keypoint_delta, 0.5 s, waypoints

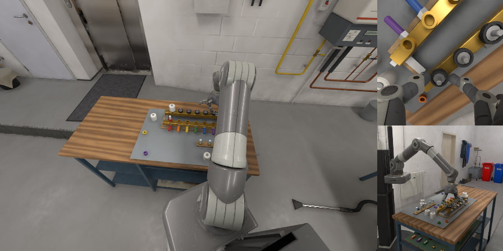R 186 761 752, 0 100 0, -61 0 79, 35, tips 0 -31 176, 30 123 158, 0 27 178, -30 122 159. Base. Head -22 51. Camera 861, 0 77 63, 100 0 0

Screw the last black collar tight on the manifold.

R500500500474500509528500491t500509497i500494505m500486495r500493505 B500500500
